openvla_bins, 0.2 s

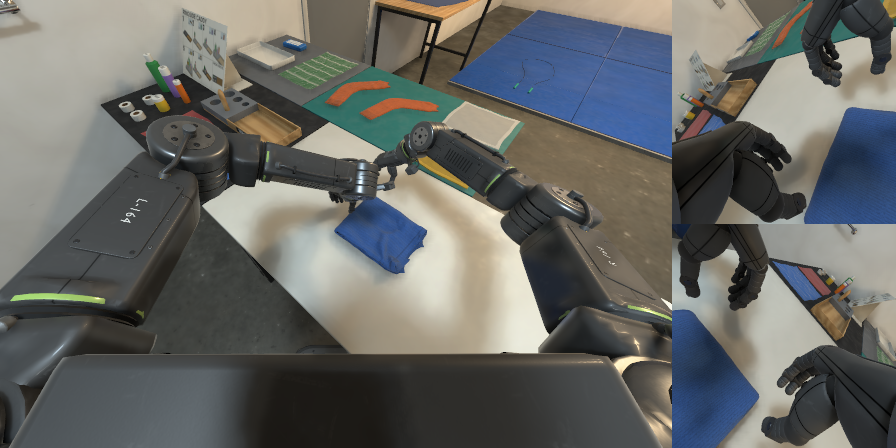R 146 -137 710, 7 57 82, -87 -37 33, 34, tips 13 16 104, 17 63 105, 3 63 105, -11 63 102, -23 65 92. L 34 -58 658, 3 60 80, 35 74 -57, 34, tips 12 -16 104, 18 -63 106, 3 -63 105, -11 -64 102, -23 -65 92. Base. Head 0 57. Camera 627, 0 -55 -84

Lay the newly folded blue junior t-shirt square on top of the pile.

128 128 128 128 128 128 109 128 128 128 128 128 128 128 128 128 128 128 128 128 128 128 128 128 128 128 128 128 109 128 128 128 128 128 128 128 128 128 128 128 128 128 128 128 120 107 144 128 128
